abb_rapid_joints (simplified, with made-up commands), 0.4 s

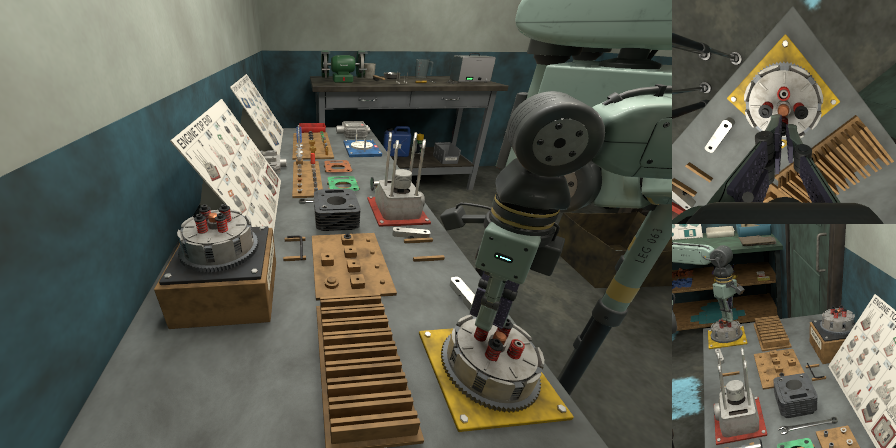R joints -78 112 73 134 -117 -87 -160, 539 22 105, 0 0 -100, 98 18 0, 5. Torso joints 595. Base. Camera 903 116 431, -58 -64 -51, -75 67 1
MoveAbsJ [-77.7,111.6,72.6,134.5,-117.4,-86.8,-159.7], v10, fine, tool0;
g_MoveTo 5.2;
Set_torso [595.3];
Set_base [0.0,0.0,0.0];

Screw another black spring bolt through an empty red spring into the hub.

MoveAbsJ [-76.5,108.2,71.4,134.5,-115.9,-90.1,-145.2], v40, fine, tool0;
g_MoveTo 0.0;
Set_base [-0.1,0.0,0.0];
